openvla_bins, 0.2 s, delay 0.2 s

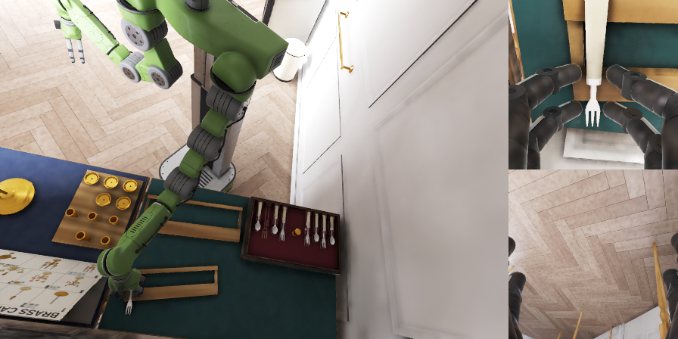R -824 -568 1096, -48 25 84, 27 95 -13, 126, tips 18 -74 147, 18 74 147, -18 74 147, -18 -74 147. L -459 446 882, -19 69 69, 97 4 23, 20, tips 18 18 146, 18 -18 146, -18 -18 147, -18 17 146. Base. Camera 1100, 22 -42 -88

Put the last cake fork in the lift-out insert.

128 128 128 128 128 128 255 128 128 128 128 128 128 128 128 128 128 128 128 128 128 128 128 128 128 40 128 127 128 128 129 128 128 129 128 128 127 128 128 128 128
